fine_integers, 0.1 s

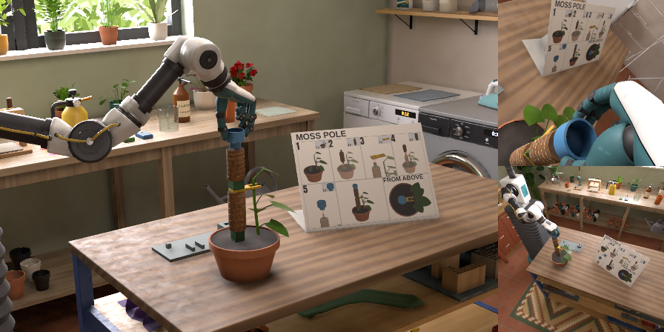R 569 -496 1229, 0 -2 -100, 100 4 0, 42, tips 16 18 124, 24 74 125, 6 75 125, -10 40 61, -21 40 56. Base. Camera -529 -1811 1636, 63 73 -28, 75 -66 -2
56918,-49597,122935,21650,22597,-221,4168,1606,1807,12408,2377,7439,12518,611,7512,12517,-973,4003,6136,-2098,4007,5573,0,0,0

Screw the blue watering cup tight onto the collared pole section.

56922,-49623,122899,25958,17527,-263,2708,1626,2870,12251,2284,6759,12419,651,7014,12364,-973,4003,5836,-2091,4005,5426,-2,-3,-3
